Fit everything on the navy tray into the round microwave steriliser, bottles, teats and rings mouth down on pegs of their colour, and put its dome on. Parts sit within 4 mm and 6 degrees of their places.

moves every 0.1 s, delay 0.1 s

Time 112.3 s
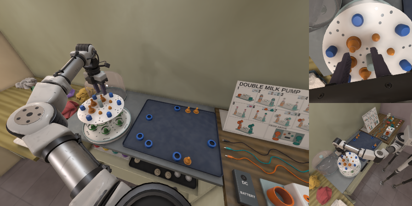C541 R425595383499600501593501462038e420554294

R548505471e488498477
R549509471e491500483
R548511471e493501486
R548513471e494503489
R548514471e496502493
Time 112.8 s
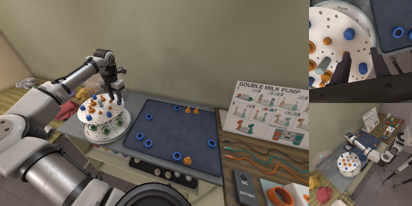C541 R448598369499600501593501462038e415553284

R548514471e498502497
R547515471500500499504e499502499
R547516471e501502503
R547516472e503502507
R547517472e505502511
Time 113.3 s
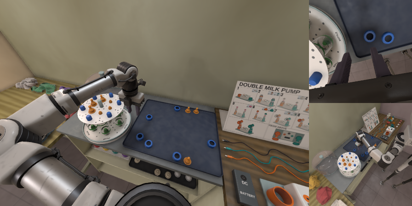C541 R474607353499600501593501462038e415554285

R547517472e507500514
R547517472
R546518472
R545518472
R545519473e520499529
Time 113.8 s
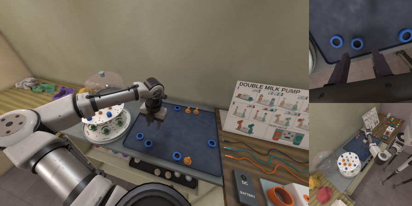C541 R499616338500600501593501462042e421555295

R546519473e523498532
R546519473e528501535
R545520472e533505537
R544521473e536504537
R542522474
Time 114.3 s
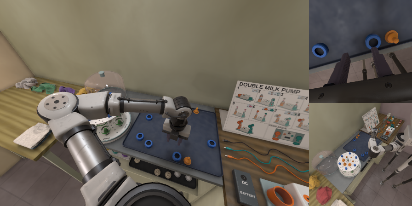C541 R524627323500600501593500462042e437555315

R538521476
R528518483
R517513490
R507507496
hold
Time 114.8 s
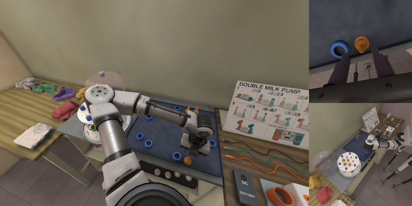C541 R539637313500600501593500462042e452559326

R500500500
hold
R500500500500499500500
R500500500500497500500
R500500500500494500500
R500501500500490500500
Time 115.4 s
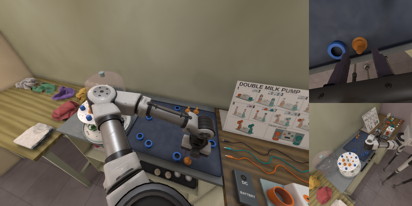C541 R539637313500600501594500465042e452559326

R499501500500486500500e500496499
R499501500500484500500
R499501500500483500500
R499501500500482500500
R499501500500482500500
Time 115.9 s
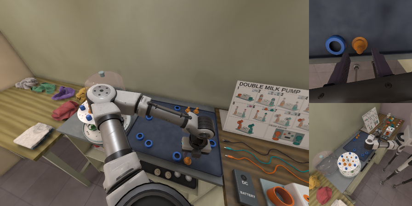C541 R539637313500600501600500493042e451559326

R500501500500483500500
R500501500500484500500
R500501501500488500500
R499503500500492500500
R499510500e501502501
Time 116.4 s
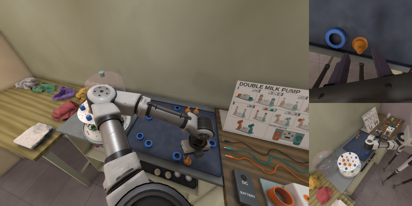C541 R539638313500600501598500522042e451559326

R500518500e503505503
R500521500
R501520500
R504512501
R508504502
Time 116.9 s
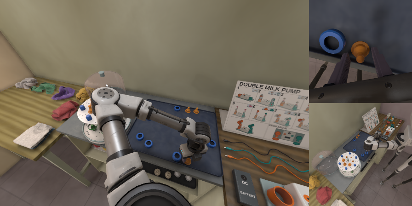C541 R539647313500600500597500523042e454564328

R510500502
R510500502
R505503501
R499507499
hold
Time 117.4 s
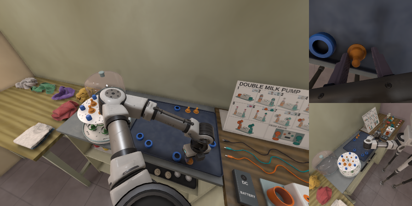C541 R543648314500600500597500523042e457565330

hold
R500500500
R500500500500500500497
hold
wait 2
R500500500500500500497
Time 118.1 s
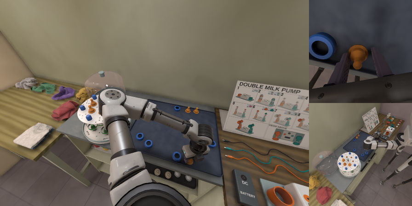C541 R542649314500600501597499523039e457566330

hold
R500500500500500500497
hold
R500500500500500500497
hold
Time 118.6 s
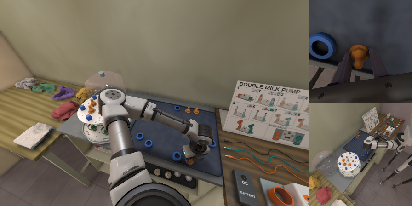C541 R542649314500600501597499523030e457566330

R500500500500500500497
hold
R500500500500500500497
hold
hold
R500500500500500500497
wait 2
R500500500500500500497
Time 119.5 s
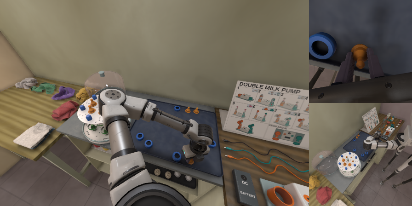C541 R542649314500600501597499523025e457566330

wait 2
R499493501
R496484502
R486474506e481482488
R475468510e470477479
R466467513e460478470
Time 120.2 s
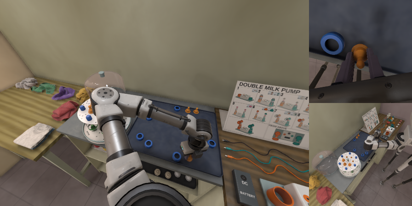C541 R535638317500600501597499523025e449559324

R460469515e455482463
R457471517
R455474518
R455476518
R454477518
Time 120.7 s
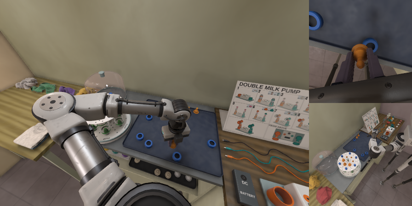C541 R513624325501600501597499523025e426553302

R453479518e474496459
R453480518e478496461
R453481519e482497464
R453481519
R453482519
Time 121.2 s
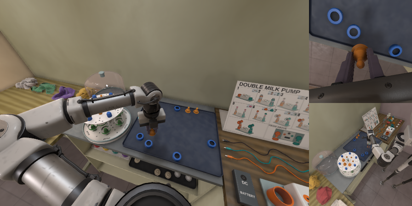C541 R485611336500600501597499522025e414552281

R452483519
R452484519e493500479
R451485519e495499483
R451486519e496501487
R451487519e497501490
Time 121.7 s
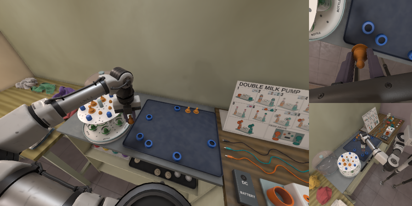C541 R461604346500600501597500522025e411553271

R451488519e499500495
R451489520e500500499
R450492519e500501501
R450495519e500503503
R453500519e501503507
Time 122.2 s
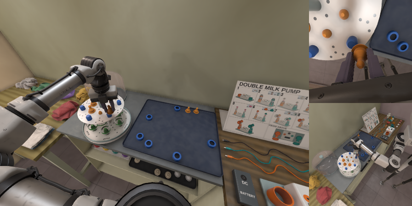C541 R434598356500600501597500523025e410554269

R459506517e501505508
R472511512
R485513506
R495509503
hold
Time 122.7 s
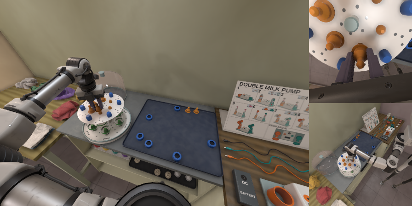C541 R420602361500600501597500523025e410557272

hold
hold
R500508500
R501515499
R501517499
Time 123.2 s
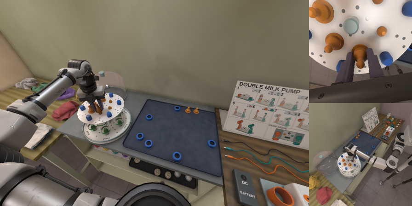C541 R421607361500600501597500523025e410559272

R500513500500500500514
R500507500
hold
hold
hold
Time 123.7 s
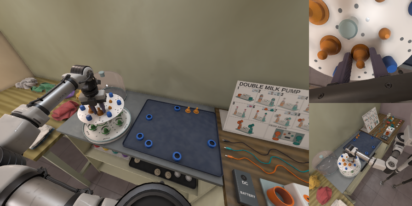C541 R421609361500600501597500523039e409561272

hold
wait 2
R500492500e501494500
R501482500e502489501
R505469502e505482505
R512463504e507480508
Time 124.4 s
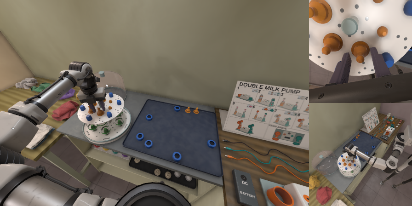C541 R422602362500600501597500523039e410557272

R529472509500501500500e508486515
R545488514500502500500e510490523
R552500517e511495526
R553505517500502500500e512499528
R553508516e513501529
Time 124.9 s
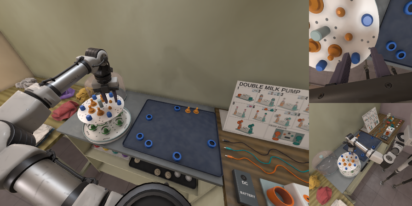C541 R447596370500600501598500519039e416552284

R552511516500502499500e515500530
R552513516500502499500
R552513516500502500500
R552514517500502500500
R551515517500502500504e523503531
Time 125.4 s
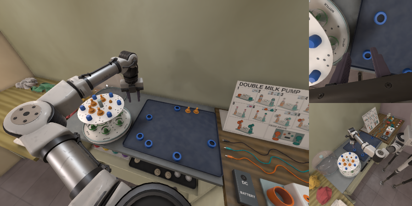C541 R473602378500600500599500516039e425554301

R551515516500502500500e526502531
R551515515500502500500e527505530
R551516516501502499500e529508530
R550517516501502499500e531509529
R550518516500502500500e534510528
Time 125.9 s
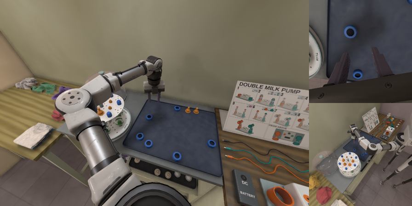C541 R503612387500600500599499512043e441557318

R550518515500502500500e536511527
R551518516e539509525
R550519516501502500500
R550519516
R549520515500502500500
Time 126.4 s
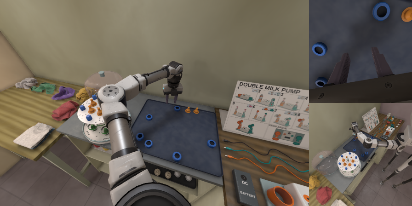C541 R528621395500600500600500509043e463563332

R549521515500502500500e548512516
R549521515501502500500e550510513
R546521515501502499500
R542521513
R530518510501501500500
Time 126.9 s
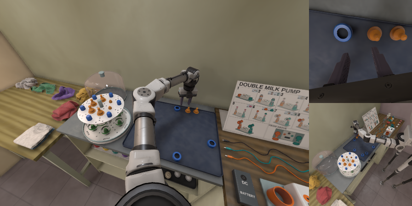C541 R553633403501600500600499506043e490571339

R518513506
R507506503
R502502501
hold
hold
R501502500500503500500
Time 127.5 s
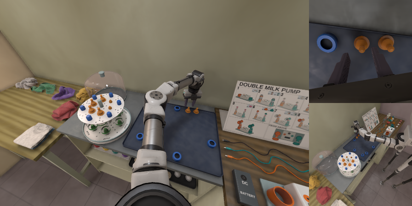C541 R558636405501600501600499506043e496573339

R502507500499506500500
R502518500499506500500
R502527500500505500497e504510500
R501527500
R501520500
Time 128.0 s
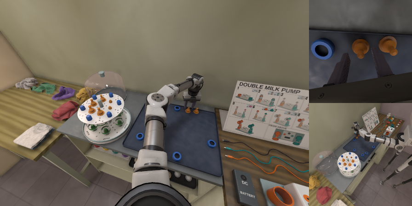C541 R559646405500600500600500497043e498578339

R500511500
hold
R499500500500500500497
hold
R500500500500500500497
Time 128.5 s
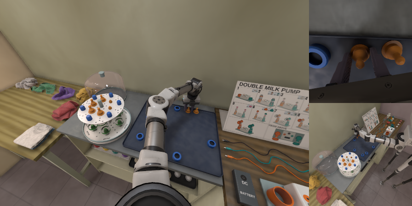C541 R559649405501600500600499497037e498580339

hold
R500500500500500500497
hold
R500500500500500500497
hold
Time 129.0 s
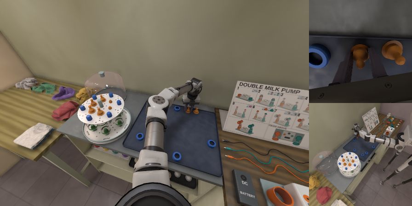C541 R559649405501600500600499497028e498580339

R500500500500500500497
hold
hold
R500500500500500500497
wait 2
R498492500500500500497
R493484499
R481477497
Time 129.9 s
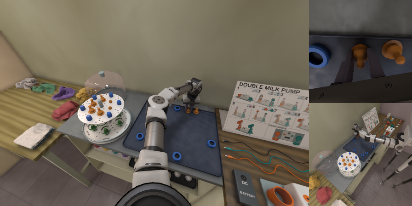C541 R558646405501600500600499497026e496578339

R468474496
R458472495e456483496
R455473493e453481492
R453474492e455482490
R452476493e458485488
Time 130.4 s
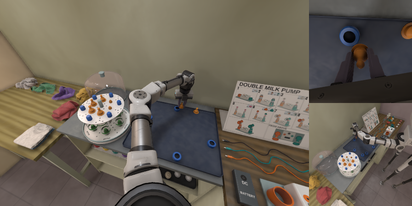C541 R536632401501600501600499497026e473569336

R451477493e460485486
R451477493
R451477493
R451479492
R450479493e467487479
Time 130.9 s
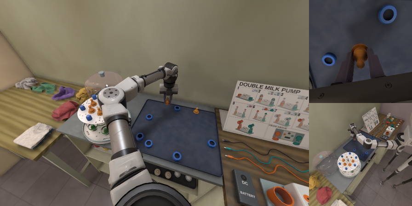C541 R509619397501600501600500497026e452562327

R450480493e469487478
R450480493e471491478
R450481493e473491477
R449482492e476490478
R449482492e478491478
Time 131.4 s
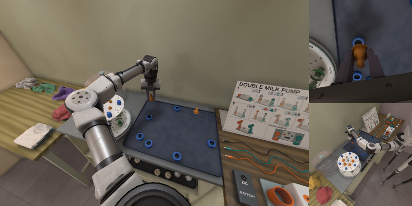C541 R485609394500600501600500497026e437557314

R449483492e479494478
R449485493e481495478
R448486493e484495481
R448487492e485496480
R447489492e486497481
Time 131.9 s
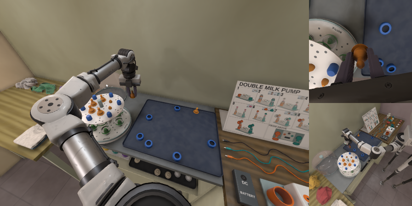C541 R456601389500600500600500497026e426554303

R448492492e488499484
R450498493e489501485
R455504494e491503488
R470510496
R486513498
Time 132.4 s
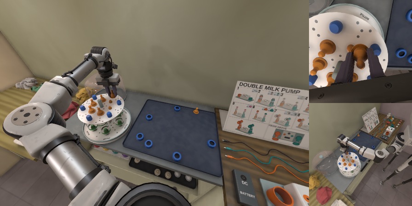C541 R430600385500600500600500497026e421555296

R495510499
hold
hold
hold
R500505500
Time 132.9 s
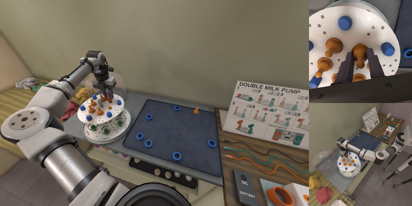C541 R428603385500600500600500497026e420556295

R499510501
R499513501
R500513500
R500511500
R500508500500500500512
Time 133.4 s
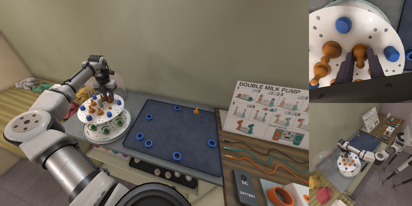C541 R428609385500600500600500497026e420560295

hold
hold
R500500500
hold
hold
R500491500
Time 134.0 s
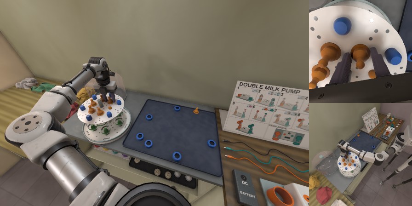C541 R428610385500600500600500497038e419560295

R501481500e503489501
R506469501e506482503
R514463502e508481503
R531472504500502500500e510485508
R547488505500503500500e510492511
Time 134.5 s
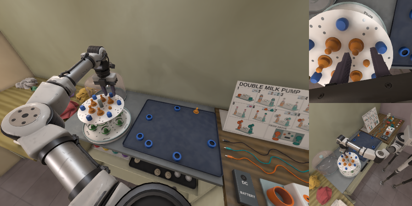C541 R435595386500600501600500495038e423552297

R555500506500503500500e511497514
R556506507500503500500e513500517
R556509507500503499500e514502518
R556511507500503499500e516503520
R555512507500503500500e518504521
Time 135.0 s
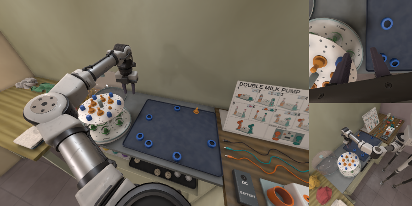C541 R468599390500600501599500489038e430552307

R555513507500503500500e520505522
R555514506e522506523
R554515506500502500504e524506523
R554515507500503500500e526506522
R554515507500503499500e529507523
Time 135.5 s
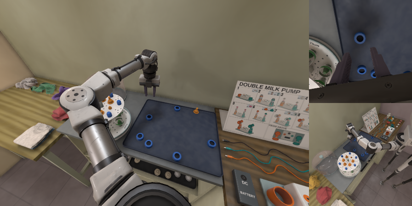C541 R498607394500600500599500484038e443555319

R554516507500503499500e531508522
R553517506500503500500e533508521
R553517506501503500500e535510521
R554518506501503500500e537510519
R553519506500503500500e541510518
